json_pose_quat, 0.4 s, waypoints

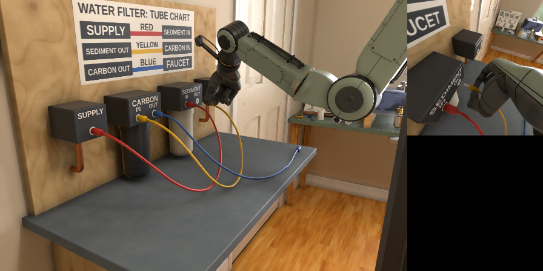R 153 -616 1037, 29 -35 -89, -92 -34 -16, 2, tips 24 41 128, 25 69 131, 8 54 76, -13 51 68. Base. Camera 853 164 1251, -63 -73 -29, -76 65 0
{"arm": {"position": [0.153, -0.616, 1.037], "rotation": [0.061, 0.788, -0.569, 0.226], "gripper": 0.002, "thumb": [0.024, 0.041, 0.128], "index": [0.025, 0.069, 0.131], "middle": [0.008, 0.054, 0.076], "ring": [-0.013, 0.051, 0.068]}, "base": [0.000, 0.000, 0.000]}

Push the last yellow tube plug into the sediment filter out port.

{"arm": {"position": [0.155, -0.626, 1.041], "rotation": [0.034, 0.803, -0.559, 0.205], "gripper": 0.000, "thumb": [0.025, 0.050, 0.125], "index": [0.026, 0.059, 0.126]}}
